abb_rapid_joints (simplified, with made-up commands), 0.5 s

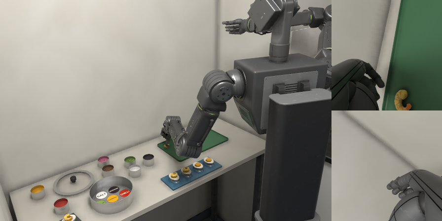R joints 129 37 -97 125 -136 62 10, 502 16 655, 51 86 -2, 83 -50 -25, 81, tips 13 -10 103, 18 89 104, 3 90 105, -11 90 102, -24 88 86. L joints 12 18 -5 79 9 -50 -16, 561 328 33, 9 33 -94, -97 25 0, 26, tips 13 -13 91, 13 -66 91, 5 -36 62, -8 -33 55, -18 -33 50. Torso joints 900. Base. Camera -883 573 871, 90 -16 -40, -20 -98 -6
T_ROB_R: MoveAbsJ [129.5,37.2,-97.4,125.1,-135.8,61.6,9.9], v10, fine, tool0;
T_ROB_R: g_MoveTo 80.6;
T_ROB_R: Set_thumb [12.5,-10.4,103.3];
T_ROB_R: Set_index [17.8,89.0,104.3];
T_ROB_R: Set_middle [3.3,89.6,105.3];
T_ROB_R: Set_ring [-10.6,89.9,102.2];
T_ROB_R: Set_little [-23.7,87.8,85.8];
T_ROB_L: MoveAbsJ [12.3,17.9,-4.9,78.9,8.9,-49.6,-16.2], v10, fine, tool0;
T_ROB_L: g_MoveTo 25.7;
T_ROB_L: Set_thumb [13.1,-12.8,90.8];
T_ROB_L: Set_index [13.3,-65.9,91.3];
T_ROB_L: Set_middle [5.1,-36.3,62.3];
T_ROB_L: Set_ring [-8.0,-33.4,55.4];
T_ROB_L: Set_little [-18.2,-32.6,49.7];
Set_torso [900.3];
Set_base [0.0,0.0,0.0];

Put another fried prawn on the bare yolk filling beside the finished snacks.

T_ROB_R: MoveAbsJ [129.4,37.2,-97.5,125.0,-135.9,61.6,9.9], v10, fine, tool0;
T_ROB_L: MoveAbsJ [12.2,17.8,-4.9,78.3,8.6,-48.8,-16.2], v10, fine, tool0;
T_ROB_L: g_MoveTo 25.9;
T_ROB_L: Set_thumb [13.1,-12.6,90.8];
T_ROB_L: Set_index [13.4,-65.7,92.1];
T_ROB_L: Set_middle [5.1,-36.3,62.4];
T_ROB_L: Set_ring [-8.0,-34.0,54.6];
T_ROB_L: Set_little [-17.9,-32.5,49.0];
Set_base [0.1,-0.1,0.0];
